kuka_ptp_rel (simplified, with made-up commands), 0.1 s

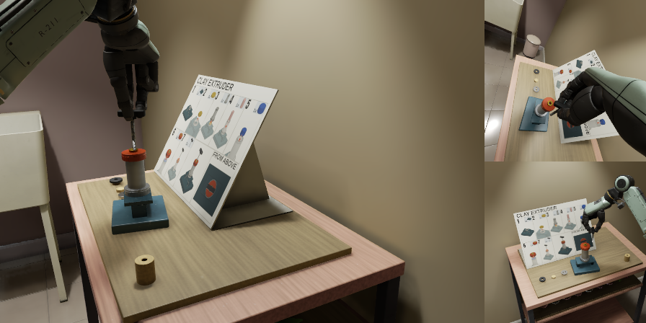R joints -33 14 115 25 -100 -33, 446 356 253, 0 0 -100, 23 97 0, 9, tips 19 41 149, 31 69 150, 9 71 150, -13 51 67. Torso joints 806. Camera 544 -419 376, 14 95 -29, 99 -15 -1

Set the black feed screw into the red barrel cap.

PTP_REL {A1 -0.79, A2 1.33, A3 -1.59, A4 1.02, A5 -0.88, A6 -2.20}
GRIP(0.0)
